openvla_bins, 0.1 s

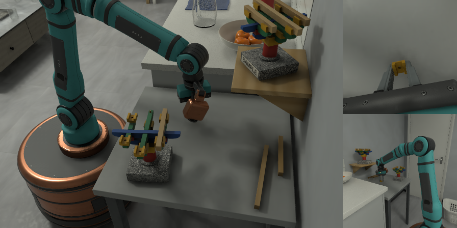R 85 -6 1192, 7 77 64, 97 -19 13, 27. Base. Camera 805, -7 -77 -64

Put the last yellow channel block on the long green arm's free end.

127 124 123 129 129 129 0 128 128 128
